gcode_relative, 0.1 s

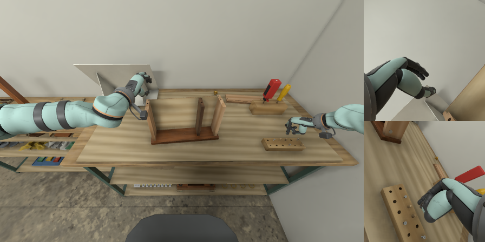R 484 -503 111, -3 -1 -100, 91 42 -3, 0, tips 18 37 67, 15 40 105, 5 37 62. L 557 132 313, 74 -20 -64, -62 16 -77, 30, tips 13 -18 104, 18 -60 106, 4 -60 106. Base. Head 0 42. Camera 118 -1 580, 69 0 -73, 0 -100 0

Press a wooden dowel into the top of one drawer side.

T1 M100 (index) -1.0 1.0 -0.3
T2 G91 G1 X0.0 Y0.0 Z0.0 A0.0 B0.0 C0.0 S29.3
